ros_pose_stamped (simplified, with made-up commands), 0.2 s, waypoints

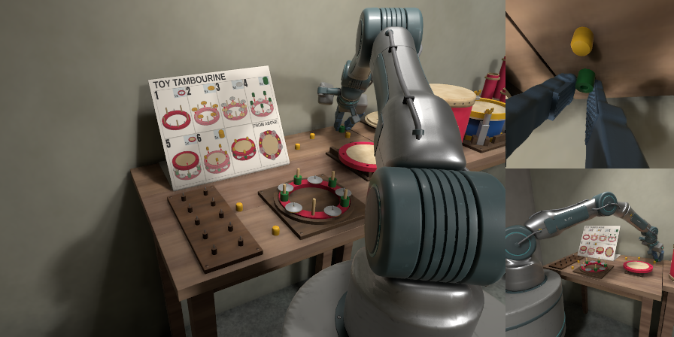R 831 -328 18, 53 -14 -84, 34 94 5, 17. Camera -230 273 491, 85 -23 -48, -27 -96 -1
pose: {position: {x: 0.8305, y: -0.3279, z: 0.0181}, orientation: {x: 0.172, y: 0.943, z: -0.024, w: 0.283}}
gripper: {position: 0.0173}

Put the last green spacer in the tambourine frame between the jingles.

pose: {position: {x: 0.8143, y: -0.3176, z: 0.0577}, orientation: {x: 0.175, y: 0.943, z: -0.025, w: 0.281}}
gripper: {position: 0.0115}
